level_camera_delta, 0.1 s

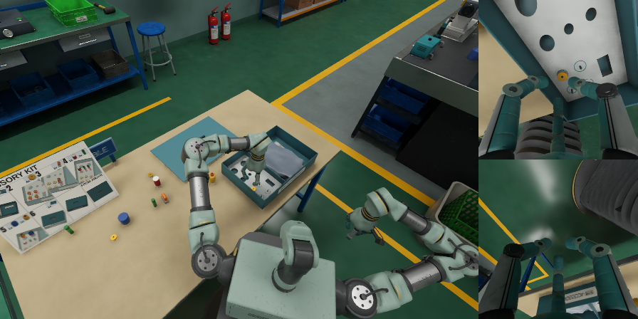R 502 913 407, 0 100 0, -97 0 24, 27, tips 0 -21 146, 19 11 147, -19 11 147. L 117 959 684, -4 100 -8, 72 8 69, 37, tips 0 27 147, 23 -13 147, -23 -14 147. Base. Camera 1062, 4 77 64, 100 -5 0

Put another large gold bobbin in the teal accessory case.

R500500500t500500500i500500500m500500500 L461480521501498498502t500501500i501499500m499499500 B500500500
